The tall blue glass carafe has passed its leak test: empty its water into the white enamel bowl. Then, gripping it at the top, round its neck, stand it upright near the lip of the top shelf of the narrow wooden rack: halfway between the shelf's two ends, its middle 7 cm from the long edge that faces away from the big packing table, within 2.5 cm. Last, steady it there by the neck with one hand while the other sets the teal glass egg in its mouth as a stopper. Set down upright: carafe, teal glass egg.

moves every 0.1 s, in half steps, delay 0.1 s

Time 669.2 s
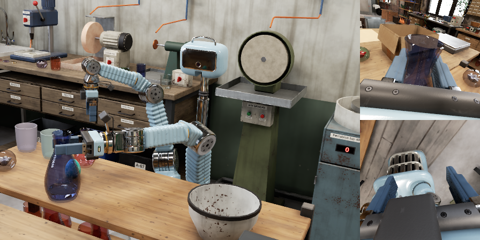C518 R407655727500600500467500594094e472631760 L418620545408501460460500592045e524636627

L510438502497498499500
L519436498493496499500
L536446493487494495500
L553458486483490490500
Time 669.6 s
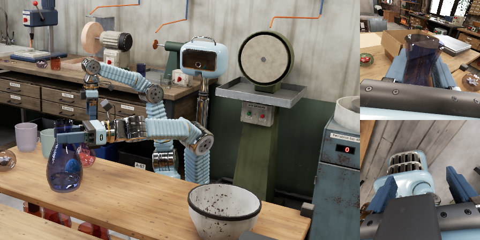C518 R407655727500600500467500594094e472630760 L420611544409501459459503591045e523636626

L572468480477486486500
L583470475473486483500
L591470474470484480500
L595468472470484480500
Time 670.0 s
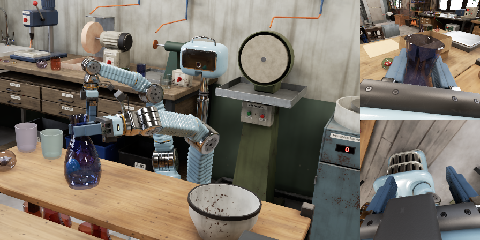C518 R407655727500600500467500594094e472630760 L434606540413503451452522585045e528635628

L595468472470484480500
L595470472470482480500
L597472473471482478500
L602472474471482478500
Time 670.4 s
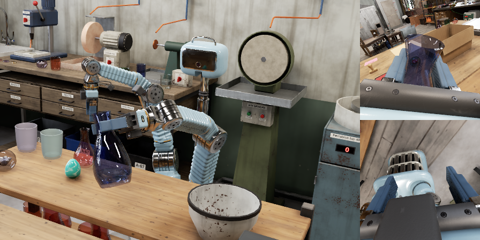C518 R407655727500600500467500594094e472630760 L452601534420504440448545572045e535635630

L606474474471482478500
L608478473471482478500
L610482477473482479500e541502510
L612486478476480480500
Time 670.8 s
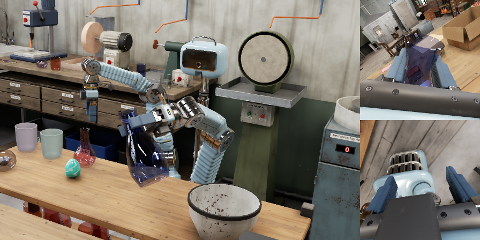C518 R407655727500600500467500594094e472630760 L473597528429503430448565555045e541634633

L611492481478482479500
L613496480482482477500
L614500482482482479500
L613502484484480478500
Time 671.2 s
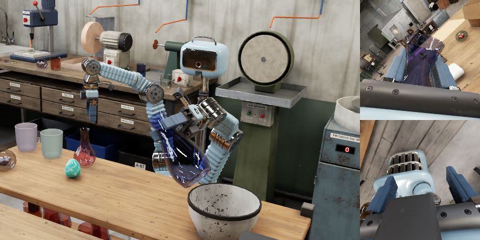C518 R407655727500600500467500594094e472630760 L495597523438502421452578540045e550635636

L613508484485480480500
L612512482487480480500
L611516481487480480500
L610518481487480480500
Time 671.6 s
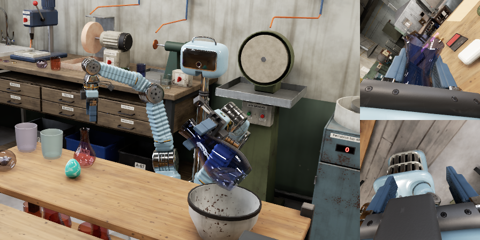C518 R407655727500600500467500594094e472630760 L520600519452502413459588524045e558637640

L607524480489480481500
L607528476490480482500
L604532473492480482500
L602536474493480483500
